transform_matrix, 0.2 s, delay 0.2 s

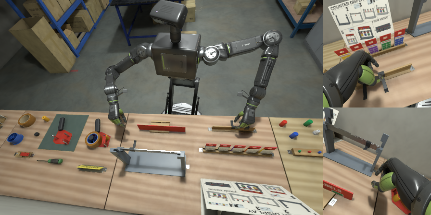R 504 -233 171, 20 36 -91, 95 17 27, 10, tips 15 29 124, 15 64 126, 6 43 74, -10 40 66, -22 39 60. L 319 439 89, 13 -39 -91, -97 -22 -4, 15, tips 15 -26 124, 15 -68 125, 7 -43 74, -10 -41 66, -22 -39 60. Base. Camera 854 229 1011, -50 -26 -83, -28 95 -13
right matrix: -0.247 0.949 0.196 0.504 0.919 0.166 0.357 -0.233 0.306 0.269 -0.913 0.171; gripper: 0.010; thumb: 0.015 0.029 0.124; index: 0.015 0.064 0.126; middle: 0.006 0.043 0.074; ring: -0.010 0.040 0.066; little: -0.022 0.039 0.060
left matrix: 0.185 -0.974 0.127 0.319 -0.893 -0.221 -0.392 0.439 0.410 -0.041 -0.911 0.089; gripper: 0.015; thumb: 0.015 -0.026 0.124; index: 0.015 -0.068 0.125; middle: 0.007 -0.043 0.074; ring: -0.010 -0.041 0.066; little: -0.022 -0.039 0.060
base: 0.000 0.000 0.000

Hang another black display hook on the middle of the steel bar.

right matrix: -0.247 0.949 0.196 0.504 0.919 0.166 0.358 -0.233 0.307 0.268 -0.913 0.172; gripper: 0.009; thumb: 0.015 0.030 0.125; middle: 0.006 0.044 0.075; little: -0.021 0.039 0.060
left matrix: 0.185 -0.974 0.127 0.320 -0.893 -0.221 -0.392 0.439 0.410 -0.041 -0.911 0.087; middle: 0.007 -0.043 0.073; little: -0.021 -0.039 0.060
